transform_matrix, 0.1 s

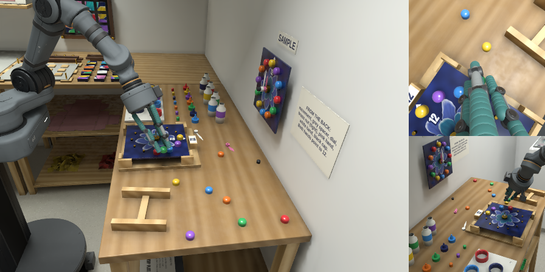R 580 -124 83, 42 -39 -82, -31 -91 28, 28. Camera 551 -884 591, 18 83 -52, 98 -17 6
matrix: 0.851 -0.309 0.425 0.580 -0.134 -0.910 -0.392 -0.124 0.508 0.277 -0.816 0.083; gripper: 0.028

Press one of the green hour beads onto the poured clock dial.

matrix: 0.845 -0.368 0.387 0.540 -0.190 -0.884 -0.426 -0.099 0.500 0.286 -0.818 0.082; gripper: 0.019
